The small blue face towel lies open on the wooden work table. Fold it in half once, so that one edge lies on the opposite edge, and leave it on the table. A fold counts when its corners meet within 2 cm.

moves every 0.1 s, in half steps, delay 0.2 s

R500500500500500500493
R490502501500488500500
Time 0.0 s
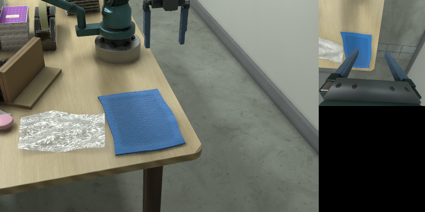C536 R508617475500600500596500529080

R475504498500468500490
R458512498500448500500
R446520497500434500489
R440532499500426500500
R437544497500422500488
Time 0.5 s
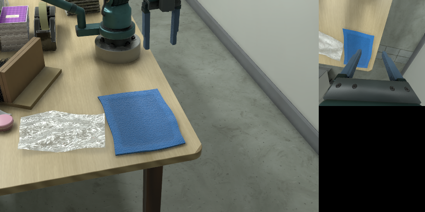C536 R503619475500600500588500548052

R439554497500418500500
R444564498500416502495
R448570499500414502500
R454574499499414502500
R463576499500416500500
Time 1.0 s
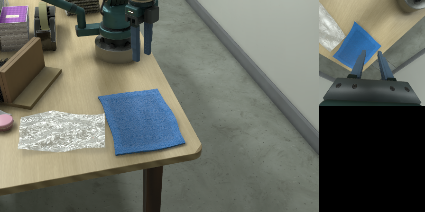C536 R492629474500600500551499586035

R471576499500418500500
R477572500500424500500
R484568500498428500500
R487560499498436500500
R494552500500442500500
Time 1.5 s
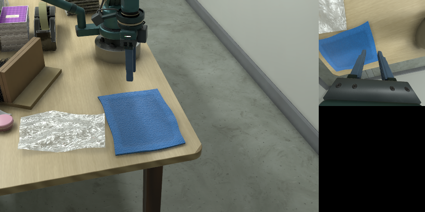C536 R486643474500600500500500600035

R498536499500456500500
hold
R500510500
hold
hold
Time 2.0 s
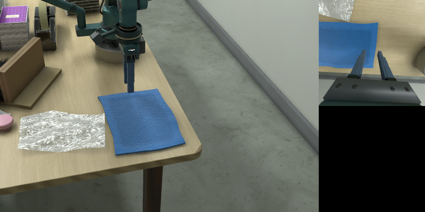C536 R485650474500600500473500596035

R500500500
hold
R500506500
R500518502
R499528504
R499534504
R500532502
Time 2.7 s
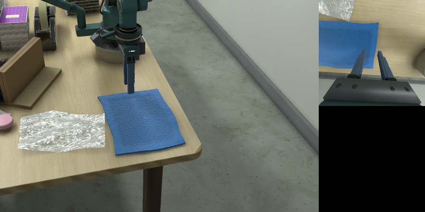C536 R485652474500600500472500596035

R500528500
R500520500
hold
hold
hold
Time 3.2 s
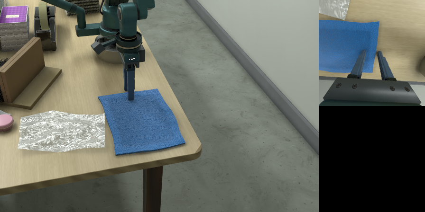C536 R485657474500600500472500596035

hold
R501502498
R501500496500500500492
R502500493
R502500491500500500485
R504500491
R504500491500500502490
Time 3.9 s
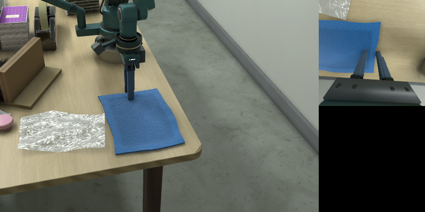C536 R485657473500600499472501596020

R503500489500500500490
R504502491500500500495
R504502491500500500495
R502502491
R502502493
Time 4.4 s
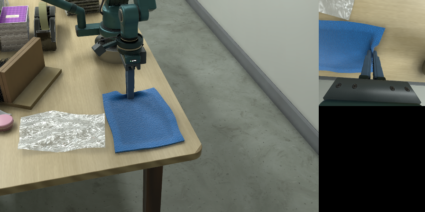C536 R486657471500600500472500596005

hold
R501500498500500500490
hold
hold
R500502498
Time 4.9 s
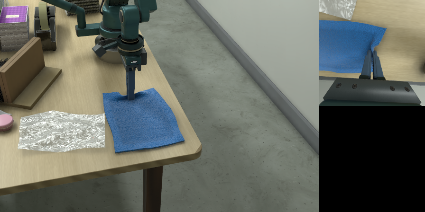C536 R486657471500600500472500596004

R500498498
R501480496
R502460491502500500500
R506440476507502502500
R512432458513502503500
R518440440516502504500
R521454429516502504500
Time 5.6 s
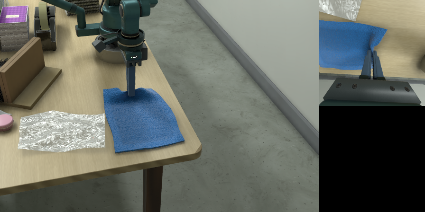C536 R487650467499600503473497596004

R522468424514502505500
R522482422509502504500
R522494424
R520502425
R522512418491502498500
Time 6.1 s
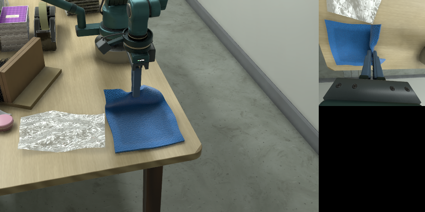C536 R491643453496599512474488596004

R526522407480504495500
R529532402469504491500
R528540406465502490500
R523544420467502492500
R519542437474500494500
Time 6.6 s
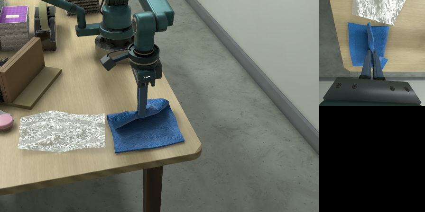C536 R496648437499600500475500597004

R514532457483500496500
hold
R503508489
R501504496498500499500
hold
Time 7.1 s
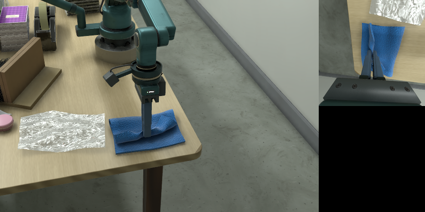C536 R499654429502599489475512596004

hold
hold
R500498494498500499500
R503498489496500499514
R504496484493500498500
R506494482491500498516
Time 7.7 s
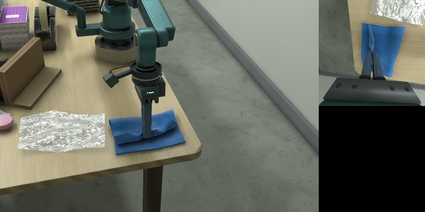C536 R499654428503599488475512596007

R505484480489500499500
R506474482489500499516
R505454486489500497500
R502436493491500496520
R499416502493500498500
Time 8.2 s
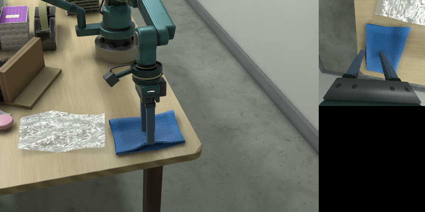C536 R499651425504598482476518595050

R496404509493500498510
R496406516
R494420518
R496448516
hold
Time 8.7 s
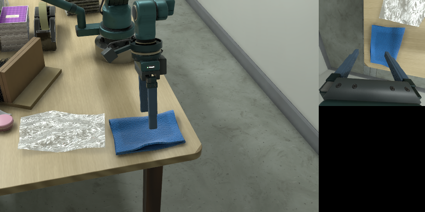C536 R499635426506597477476524594080

R499490504
hold
hold
hold
hold
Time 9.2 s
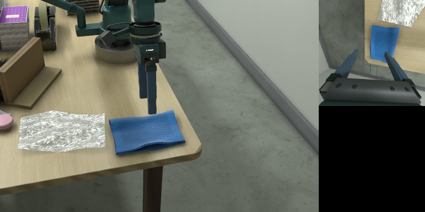C536 R499630427506597477476524594080

hold
hold
hold
hold
hold
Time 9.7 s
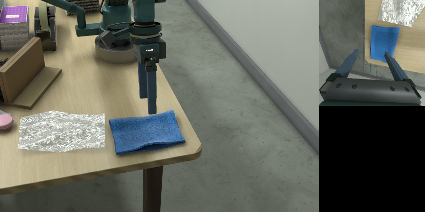C536 R499630427506597477476524594080

hold
hold
hold
hold
hold
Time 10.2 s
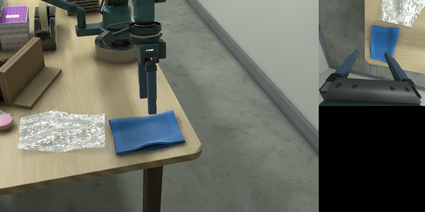C536 R499630427506597477476524594080

done
